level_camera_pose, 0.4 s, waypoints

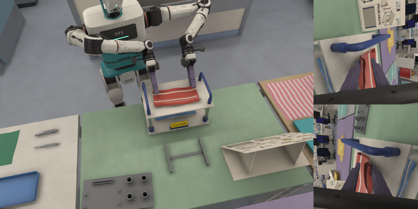R -51 921 742, 19 57 -80, -10 82 56, 32. L 153 922 779, 11 57 -81, 11 -82 -56, 32. Base. Camera 1142, -4 81 58, 100 5 0
R487730436519557420490582556032 L538730445511557419511418444032 B500500500

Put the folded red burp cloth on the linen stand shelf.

R486727441518561422489580560060 L537727450511561421511420440060
